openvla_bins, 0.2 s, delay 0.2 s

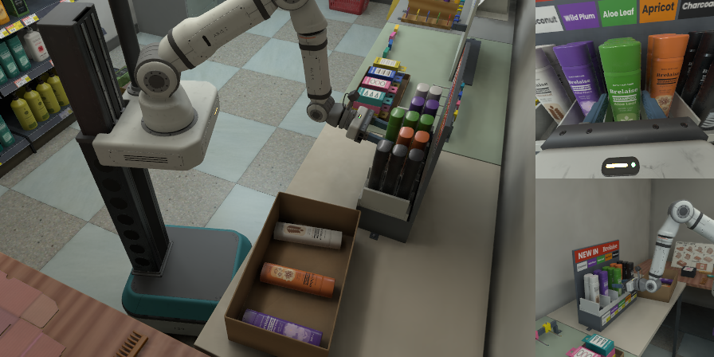R 357 -120 1175, 89 42 -18, -43 64 -64, 60. Base. Camera 937, -1 -71 -71

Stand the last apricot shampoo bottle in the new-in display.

116 123 130 129 127 129 140 128 128 128
